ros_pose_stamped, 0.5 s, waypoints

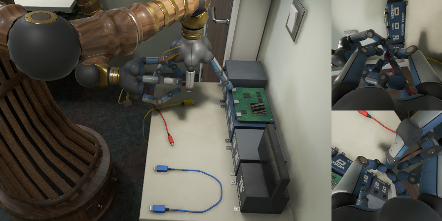R 678 39 98, 0 0 -100, -27 96 0, 6, tips 0 -12 162, 116 0 177, 0 13 162, -129 0 171. L 640 31 110, 96 26 -6, 11 -61 -78, 32, tips 0 26 179, 26 0 178, 0 -26 179, -26 0 178. Camera 834 -668 679, -23 69 -69, 95 31 0
right_pose: {position: {x: 0.6783, y: 0.0389, z: 0.0983}, orientation: {x: -0.134, y: 0.991, z: -0.001, w: 0.002}}
right_gripper: {position: 0.0058}
right_thumb: {thumb_x: 0.0000, thumb_y: -0.0124, thumb_z: 0.1620}
right_index: {index_x: 0.1159, index_y: -0.0001, index_z: 0.1768}
right_middle: {middle_x: 0.0000, middle_y: 0.0130, middle_z: 0.1621}
right_ring: {ring_x: -0.1291, ring_y: 0.0000, ring_z: 0.1710}
left_pose: {position: {x: 0.6399, y: 0.0310, z: 0.1102}, orientation: {x: -0.692, y: 0.229, z: -0.573, w: 0.376}}
left_gripper: {position: 0.0323}
left_thumb: {thumb_x: 0.0000, thumb_y: 0.0260, thumb_z: 0.1788}
left_index: {index_x: 0.0260, index_y: 0.0000, index_z: 0.1785}
left_middle: {middle_x: 0.0000, middle_y: -0.0259, middle_z: 0.1785}
left_ring: {ring_x: -0.0259, ring_y: 0.0000, ring_z: 0.1785}

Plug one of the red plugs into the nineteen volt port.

right_pose: {position: {x: 0.6780, y: 0.0390, z: 0.0983}, orientation: {x: -0.134, y: 0.991, z: -0.001, w: 0.002}}
right_gripper: {position: 0.0000}
right_thumb: {thumb_x: 0.0000, thumb_y: -0.0012, thumb_z: 0.1532}
right_index: {index_x: 0.1160, index_y: -0.0002, index_z: 0.1768}
right_middle: {middle_x: 0.0000, middle_y: -0.0062, middle_z: 0.1472}
right_ring: {ring_x: -0.1299, ring_y: 0.0000, ring_z: 0.1703}
left_pose: {position: {x: 0.6414, y: 0.0310, z: 0.1061}, orientation: {x: -0.692, y: 0.230, z: -0.572, w: 0.374}}
left_gripper: {position: 0.0174}
left_thumb: {thumb_x: 0.0000, thumb_y: 0.0174, thumb_z: 0.1788}
left_index: {index_x: 0.0187, index_y: 0.0000, index_z: 0.1785}
left_middle: {middle_x: 0.0000, middle_y: -0.0186, middle_z: 0.1786}
left_ring: {ring_x: -0.0186, ring_y: 0.0000, ring_z: 0.1785}
